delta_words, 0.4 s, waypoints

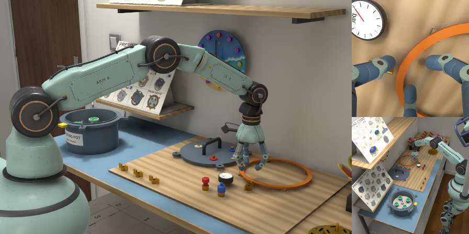R 244 584 1351, 0 100 0, 83 0 56, 44, tips 0 -30 147, 26 15 146, -26 15 146. Base. Camera 658, 0 29 96, 100 0 0

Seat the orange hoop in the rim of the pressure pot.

R right 10 down 8 near 6 tipaway 0 open 1t500500500i500500500m499500500 B500500500
